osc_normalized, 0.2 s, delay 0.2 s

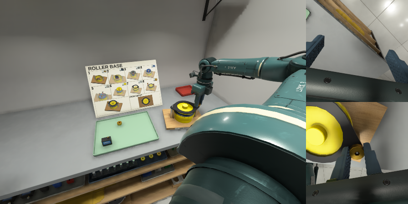R 268 -627 110, 0 0 -100, -16 -99 0, 24. L 443 98 324, 0 0 -100, 0 100 0, 110. Base. Head -48 35. Camera 89 -65 495, 55 -61 -57, -74 -67 0

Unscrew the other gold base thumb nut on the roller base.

[0.000, 0.000, 0.000, 0.008, 0.005, 0.655, 0.98, 0.000, 0.000, 0.000, 0.000, 0.000, 0.000, -1.00, 0.000, 0.000, 0.000, 0.000, 0.000]
